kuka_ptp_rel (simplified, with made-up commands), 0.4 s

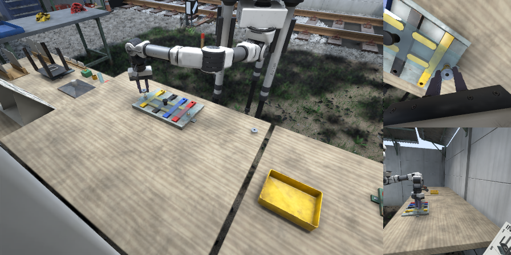R joints 34 100 94 81 80 88 -132, 396 -570 72, 0 0 -100, 30 -95 0, 27. Torso joints 625. Base. Camera 1218 -251 615, -72 -6 -70, -8 100 0

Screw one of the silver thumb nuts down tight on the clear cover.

PTP_REL {A1 -0.14, A2 -0.65, A3 0.61, A4 0.48, A5 0.58, A6 -0.78, A7 -0.25}
GRIP(0.0)
